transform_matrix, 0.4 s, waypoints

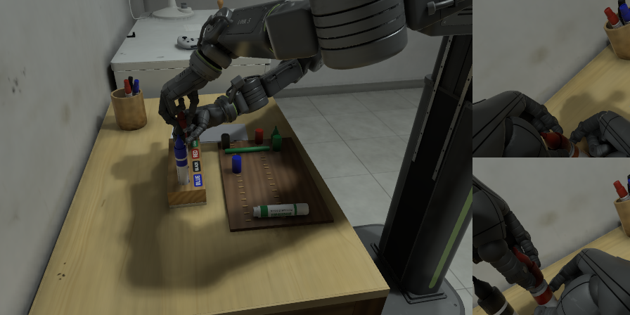R 571 19 828, 47 82 -33, 87 -50 1, 7, tips 13 25 104, 13 52 106, 5 37 55, -9 35 49, -18 34 44. L 571 19 874, 4 -2 -100, -100 2 -4, 15, tips 14 -24 104, 20 -51 105, 5 -51 105, -9 -36 47, -19 -35 43. Base. Camera 555 682 1195, -13 -83 -54, -99 16 -1
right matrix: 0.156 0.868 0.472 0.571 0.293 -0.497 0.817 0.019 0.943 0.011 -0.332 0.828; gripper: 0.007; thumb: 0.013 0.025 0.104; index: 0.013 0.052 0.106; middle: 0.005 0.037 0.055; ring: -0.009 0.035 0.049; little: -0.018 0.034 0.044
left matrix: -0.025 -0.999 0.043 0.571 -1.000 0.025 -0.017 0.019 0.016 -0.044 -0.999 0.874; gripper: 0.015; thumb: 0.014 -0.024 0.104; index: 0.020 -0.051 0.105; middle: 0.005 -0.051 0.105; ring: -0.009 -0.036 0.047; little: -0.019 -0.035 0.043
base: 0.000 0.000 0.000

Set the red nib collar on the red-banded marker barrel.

right matrix: 0.157 0.868 0.471 0.571 0.293 -0.497 0.817 0.019 0.943 0.010 -0.333 0.827; gripper: 0.000; thumb: 0.014 0.037 0.101; index: 0.015 0.039 0.102; middle: 0.006 0.037 0.054; ring: -0.009 0.036 0.048; little: -0.018 0.035 0.043
left matrix: -0.745 -0.663 0.074 0.570 -0.664 0.748 0.020 0.019 -0.069 -0.035 -0.997 0.873; gripper: 0.000; thumb: 0.015 -0.036 0.100; index: 0.019 -0.044 0.103; middle: 0.005 -0.046 0.103; little: -0.018 -0.035 0.043
